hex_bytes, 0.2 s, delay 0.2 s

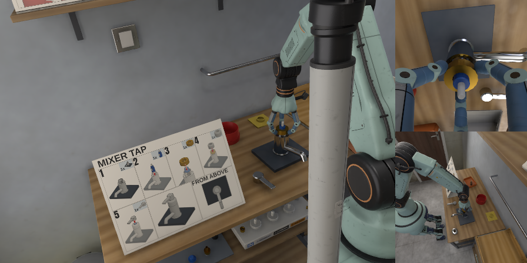R 256 648 924, 0 100 1, -15 1 -99, 43, tips 0 -30 147, 26 15 147, -26 14 147. Base. Camera 777, -6 56 83, 99 11 0

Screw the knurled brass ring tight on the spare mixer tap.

8017FF7FF8028017C4D258008987A87597A07738B07A0773800800800
